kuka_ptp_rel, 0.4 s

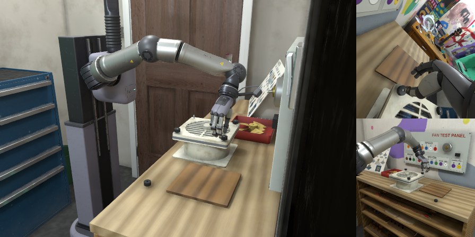R joints 119 7 24 53 -58 -91 125, 594 -217 131, 0 0 -100, -25 -97 0, 32, tips 12 18 104, 20 62 105, 5 62 105, -8 33 55. Torso joints 696. Base. Camera 778 -1035 463, -36 87 -33, 92 38 0

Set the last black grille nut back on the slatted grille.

PTP_REL {A1 14.29, A2 15.00, A3 -3.89, A4 27.11, A5 -19.32, A6 25.74, A7 -19.79}
GRIP(31.9)
